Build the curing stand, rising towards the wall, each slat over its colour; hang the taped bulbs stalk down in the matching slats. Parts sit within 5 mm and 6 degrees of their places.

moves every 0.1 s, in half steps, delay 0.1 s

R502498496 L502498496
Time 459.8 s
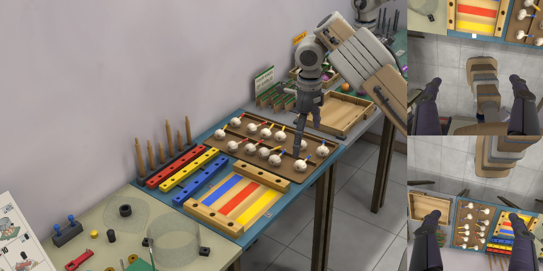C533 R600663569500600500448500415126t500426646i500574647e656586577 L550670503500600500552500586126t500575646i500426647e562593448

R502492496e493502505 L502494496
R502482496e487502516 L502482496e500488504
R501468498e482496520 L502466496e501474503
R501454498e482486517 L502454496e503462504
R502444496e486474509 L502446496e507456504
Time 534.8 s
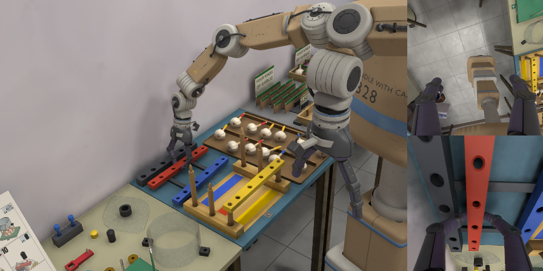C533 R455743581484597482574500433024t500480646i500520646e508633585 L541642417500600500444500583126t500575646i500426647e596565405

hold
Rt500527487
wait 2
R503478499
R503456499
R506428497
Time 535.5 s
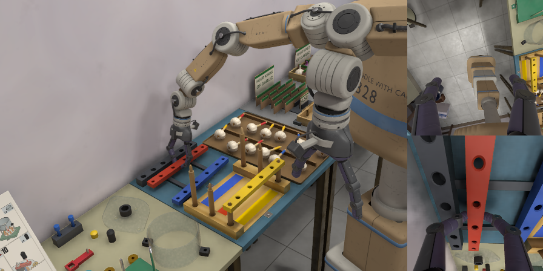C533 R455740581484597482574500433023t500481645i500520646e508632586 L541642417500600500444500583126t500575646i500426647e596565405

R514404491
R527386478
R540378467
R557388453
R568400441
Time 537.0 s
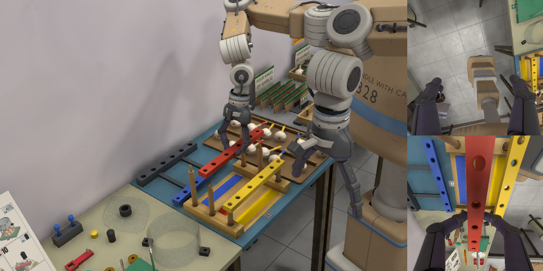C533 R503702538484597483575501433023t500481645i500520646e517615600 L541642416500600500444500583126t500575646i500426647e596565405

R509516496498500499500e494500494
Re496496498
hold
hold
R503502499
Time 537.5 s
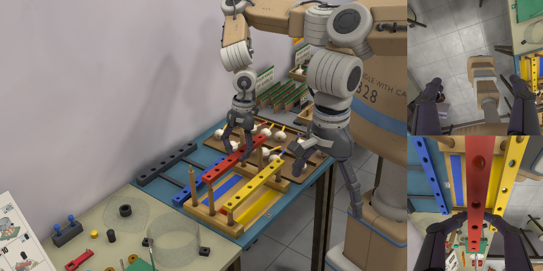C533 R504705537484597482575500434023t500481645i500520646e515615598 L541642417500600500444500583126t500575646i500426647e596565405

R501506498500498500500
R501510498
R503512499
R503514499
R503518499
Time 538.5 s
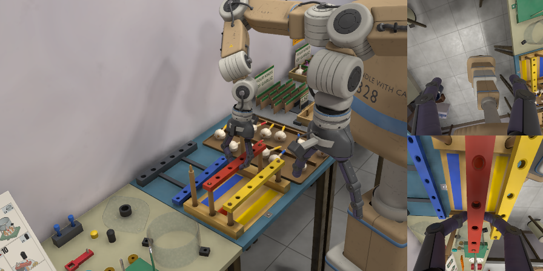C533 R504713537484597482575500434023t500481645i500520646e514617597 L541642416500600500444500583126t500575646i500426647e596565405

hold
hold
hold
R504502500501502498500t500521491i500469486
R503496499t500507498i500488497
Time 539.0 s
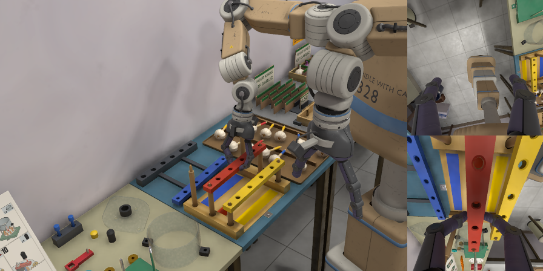C533 R504713537484597481575500434023t500481645i500520645e514617597 L541642417500600500444500583126t500575646i500426647e595565405

Rt500499500i500501500
R503496499t500497500i500503500
R503484499t500495500i500504500
R503468499
R498454504
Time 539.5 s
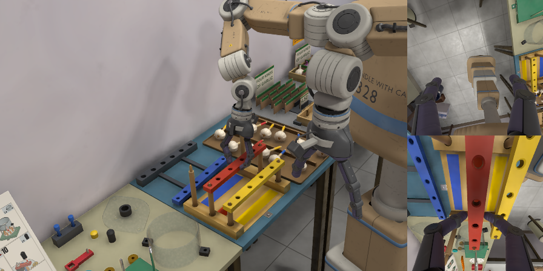C533 R504712537485597482575499434030t500477645i500524646e514617597 L541642417500600500444500583126t500575646i500426647e596565405

R489448512500498500500t500498500i500501500
R464460533t500498500i500501500
R438480553502498501500i500501500
R424508566502496501500i500501500
R421534567t500499500i500501500
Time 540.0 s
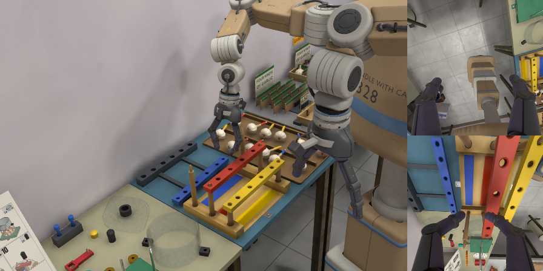C533 R494703545485597482576499435036t500473645i500526646e521614604 L541642417500600500444500583126t500575646i500426647e596565405

R428560561499496502500
R440578552501496503500
R457586538501496503500
R471590528
R487578516501498503500
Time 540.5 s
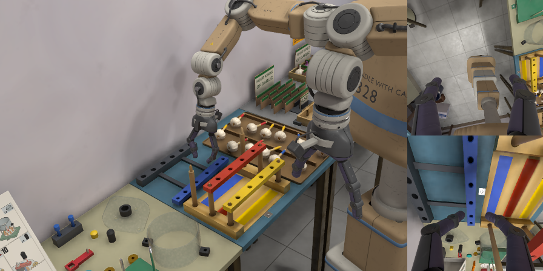C533 R477723559486597481579499438038t500472645i500527646e519617602 L541642416500600500444500583126t500575646i500426647e596565405

R496566507501498503500
R501550503
R503532499
R505514498
hold
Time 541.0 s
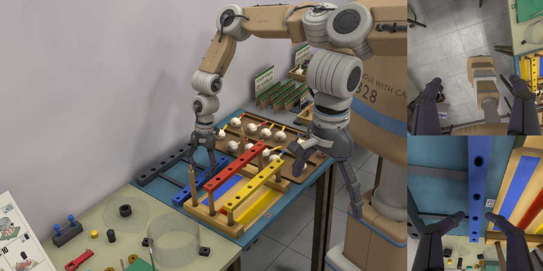C533 R475737561486597481579500439038t500472645i500527646e512623594 L541642417500600500444500583126t500575646i500426647e596565405

hold
hold
R503510499t500504500i500496500
R503524499
R503522499i500496500
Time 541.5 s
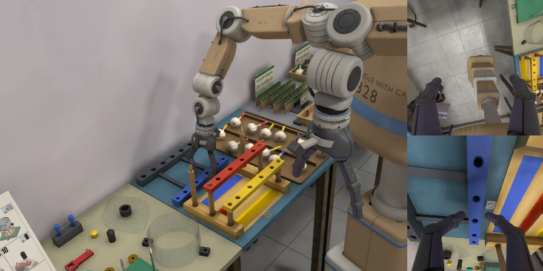C533 R475739561485597481579500439034t500474645i500525646e512624593 L541642417500600500444500583126t500575646i500426647e596565405

R503514499t500503500i500496500
R503506499t500503501i500496501
Rt500503500i500496500
Rt500503499i500493498
Rt500514494i500478490
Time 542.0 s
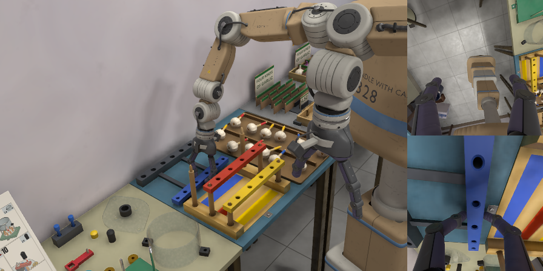C533 R475743561485597481579500439027t500478646i500522647e510626591 L541642417500600500444500583126t500575646i500426647e596565405

Rt500524489i500464481
Rt500527487i500462479
Rt500527487i500462479
hold
hold
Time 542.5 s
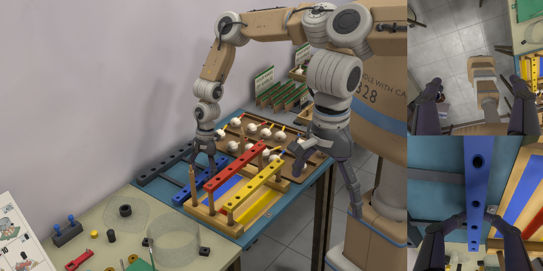C533 R475743561485597481579500439023t500480645i500519646e510626591 L541642417500600500444500583126t500575646i500426647e596565405

hold
R503480499
R503462499
R503438499
R505416498500502500500
R509396496500504500500
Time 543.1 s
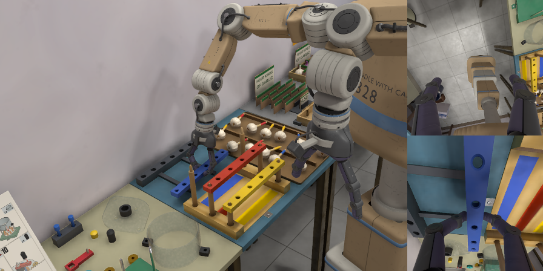C533 R475736561485597481579500439023t500480645i500519646e513622595 L541642417500600500444500583126t500575646i500426647e596565405

R512382491500504500500
R519376485500504500500
R527378478501504498500
R538390471501504498500
R548408462
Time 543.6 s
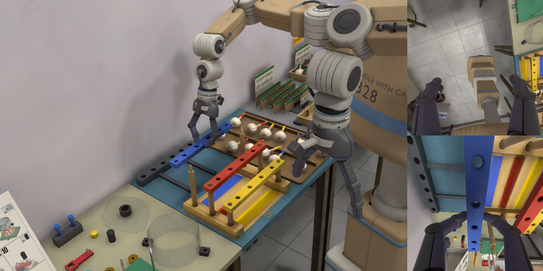C533 R480702557484597482577501436023t500480645i500519646e525614606 L541642417500600500444500583126t500575646i500426647e596565405

R551448459499502497500
R549482463499504497500
R535506473
R519518485
R510514494
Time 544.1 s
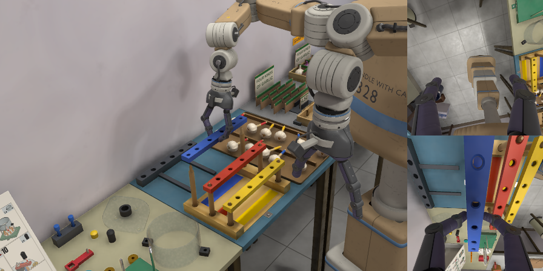C533 R491695549484597482575500434023t500480645i500519646e525613607 L541642416500600500444500583126t500575646i500426647e596565405

R505502498
hold
hold
R503502499502500501500
R502508496
R502512496502500501500
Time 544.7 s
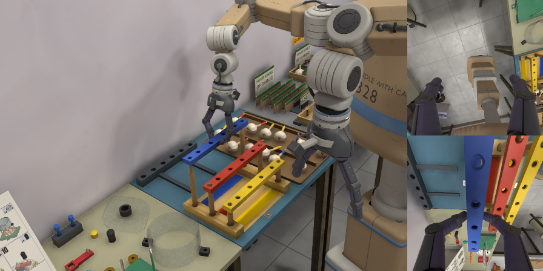C533 R491697548484597482575500434023t500480645i500519646e524613606 L541642417500600500444500583126t500575646i500426647e596565405

R501512498
R504514500
R506516501
R506520501
R504518500
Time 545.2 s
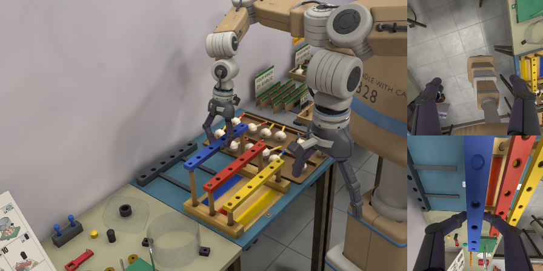C533 R491702548484597483575501434023t500480645i500519646e523614605 L541642417500600500444500583126t500575646i500426647e596565405

R504516502
R504514500
R504514500
R504514502
hold
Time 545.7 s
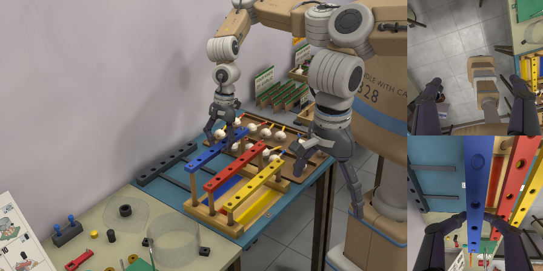C533 R491705548483597483575501434023t500480644i500519645e523614605 L541642416500600500444500583126t500575646i500426647e596565405

hold
R503502499t500520492i500470486
R503496499t500507498i500489497
R503496499t500499500i500501500
R503494499t500497500i500502500
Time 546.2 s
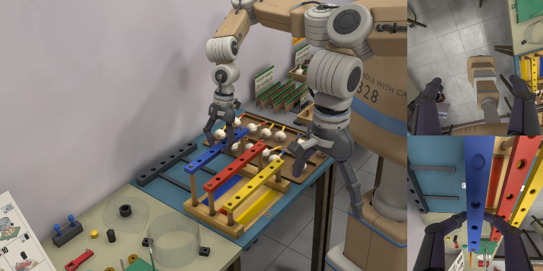C533 R491705548484597483575501434024t500480645i500520645e523614605 L541642417500600500444500583126t500575646i500426647e596565405

R503482499t500498500
R504470497
R504466497
R503468499i500501500
R503480499t500499501i500502501
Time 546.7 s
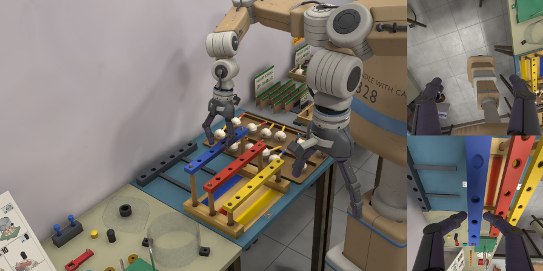C533 R491700548484597483575501434029t500477645i500522646e523614606 L541642417500600500444500583126t500575646i500426647e596565405

Rt500498501
Rt500498501i500502501
Rt500498500
R502496496t500504500i500495500
R493492487i500495500
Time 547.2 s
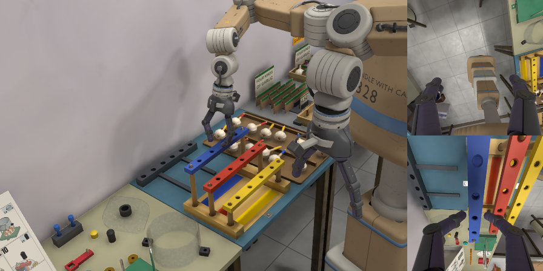C533 R491698548484597483575501434033t500475646i500525647e524613606 L541642417500600500444500583126t500575646i500426647e596565405

R480488473i500495500
R462486452t500504500i500495500
R447484438t500504500i500495500e437496444
R445488434499500502500t500504500i500495500e441490437 Le496500503
R453494443t500504500i500495500
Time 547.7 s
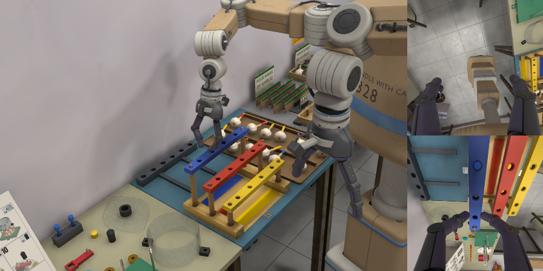C533 R481695537484597483575501434018t500482646i500517647e514613597 L541642416500600500444500583126t500575646i500426647e596565405

R467502460t500504500i500495500
R482512474t500504500i500495500
R496520491498500499500t500504500i500495500
R503524499t500504500i500495500
R505524503t500504501i500495500
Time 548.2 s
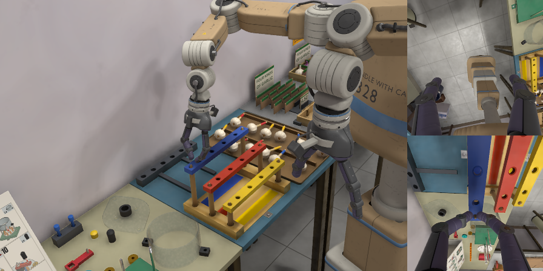C533 R474698529484597482575500434006t500488646i500510647e506613587 L541642417500600500444500583126t500575646i500426647e596565405

R506522501t500504501i500495500
R507522504t500504500i500501500
Rt500505500
R506522506501500498500t500505497i500491496
R507522504t500505498
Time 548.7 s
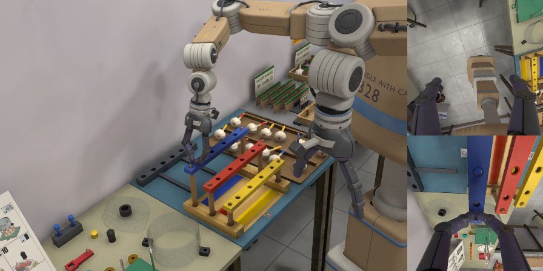C533 R474700529483597481575501434001t500492646i500510646e506614588 L541642416500600500444500583126t500575646i500426647e595565405

Ri500490497
R510516503t500504499i500491497
R506502501i500490497
R504486500t500505498i500489496
R503476499t500506498i500488495
R504468500t500508497i500487494
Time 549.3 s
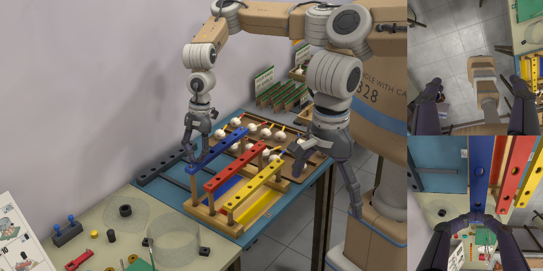C533 R474700529483597482575501434000t500493645i500506645e506614588 L541642416500600500444500583126t500575646i500426647e596565405

R505470498t500509496i500486493
R505478498i500485493
Rt500510495i500484492
Rt500511495i500483491
Rt500512494i500481490
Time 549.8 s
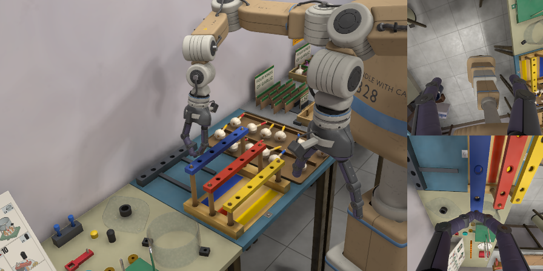C533 R474695529484597482575500434000t500493645i500505645e507612588 L541642416500600500444500583126t500575646i500426647e596565405

R503502499t500509496i500486493
R503508499t500501499i500497498
R504500500t500499499i500499499
R504486500
R503484499
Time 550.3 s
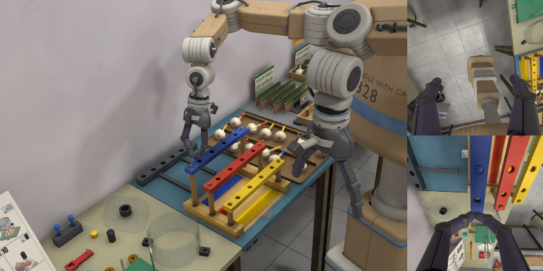C533 R474696529484597482575500434000t500492645i500505646e506613588 L541642417500600500444500583126t500575646i500426647e596565405

R503490499t500501500
Rt500496501i500503501
Rt500500501i500500501
Rt500501501
Ri500498501 B495499497
Rt500503500 B485496492
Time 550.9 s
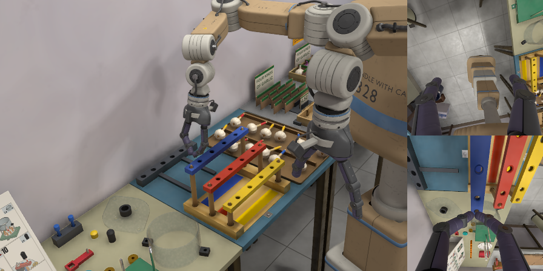C533 R474694529484597482575500434000t500490646i500506646e507612588 L541642417500600500444500583126t500575646i500426647e596565405

R507496504500500500500t500501499i500498499 B472492485
Rt500513494i500481490 B459489478
Rt500522487i500468478 B449487472
Rt500522488 B443485469
Rt500514492i500479487 B442485469
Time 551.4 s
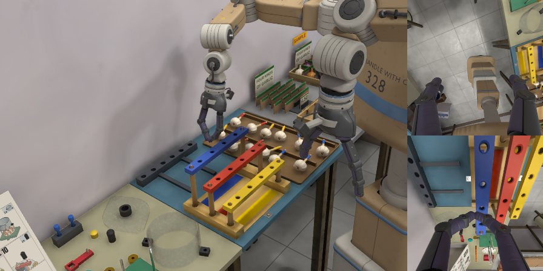C533 R488694551483597483570500429000t500493645i500504646e526612609 L548642435500600500449500586126t500575646i500426647e603564419

Rt500507497i500488494 B444486470
Rt500499499i500498499 B450487473
Ri500499499 B459489477
Rt500500499 B472492484
B485496491
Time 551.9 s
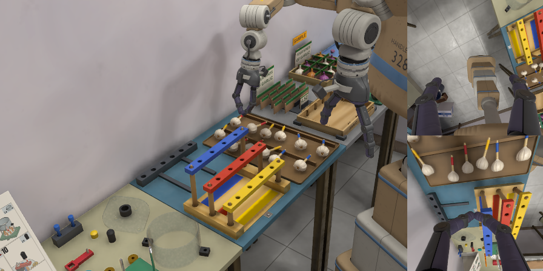C533 R515694585481597485563500422000t500491645i500505646e557612637 L563642463500600500459500591126t500575646i500426647e614565441

hold
hold
Rt500499501i500502501
R505496503
Rt500500501i500501501
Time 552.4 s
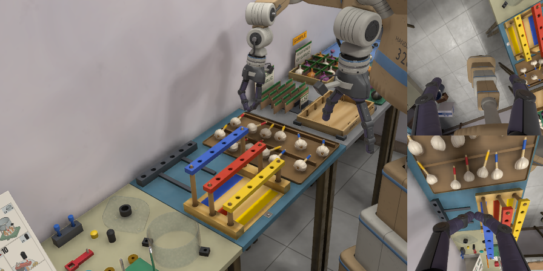C533 R518694588481597485561500421000t500491645i500505646e562612641 L563642465501600500460500592126t500575646i500426647e616565444

Rt500502500
Rt500503500i500499500
Rt500503500
Rt500504498i500491496
Rt500514492i500477487
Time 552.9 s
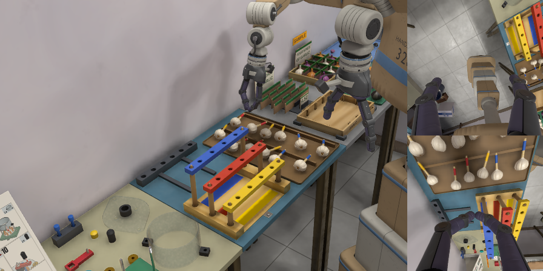C533 R519694589481597485561500421000t500492646i500507647e562612641 L564642466500600500460500592126t500575646i500426647e616565444

R509502496501498498500t500509494i500483490
R519510490504496497500t500492499i500504498
R531520480508492493500t500477501i500525501
R540528472513488484500t500475502i500531502
R548540465519482478500t500479501
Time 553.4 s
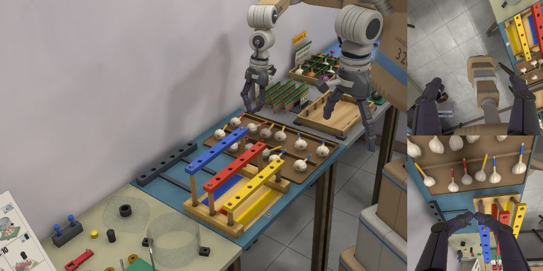C533 R522697587484598487564501423008t500485645i500509645e560613639 L564642466500600500460500592126t500575646i500426647e616565444

R558550459523476474500t500490500
R565554455525474470500i500505500e439508394
R565556455525474470500e445502379
R563556459525474470500e455512369
R565558460525474470500t500501500i500499500e469526363
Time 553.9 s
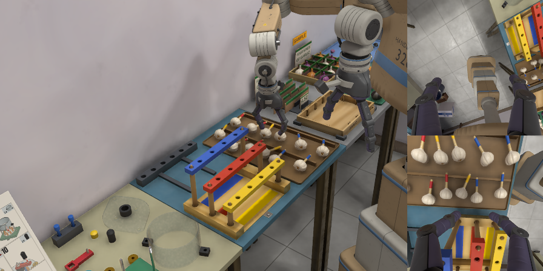C533 R537711577510599508579497438053t500464646i500534647e545615615 L564642466500600500460500592126t500575646i500426647e616565444

R561558462524474472500
R556556464521476473500
R549552472519480476500
R541546479517482482500
R530536487511488488500
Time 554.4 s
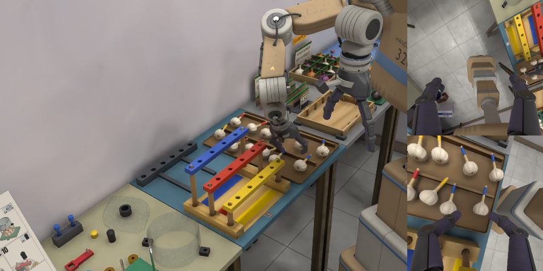C533 R553727568530589533589486456052t500465646i500534647e542627581 L564642466500600500460500592126t500575646i500426647e616565445

R520528493506492494500
R513516498
R506504501
R502498501500500500500
hold
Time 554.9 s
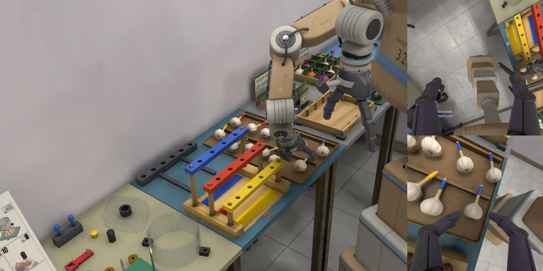C533 R557734566533585540590483461052t500465646i500534647e546634571 L564642466500600500460500592126t500575646i500426647e616565445

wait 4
R504498502
hold
R504498502
hold
hold
R506516506t500505500i500495500
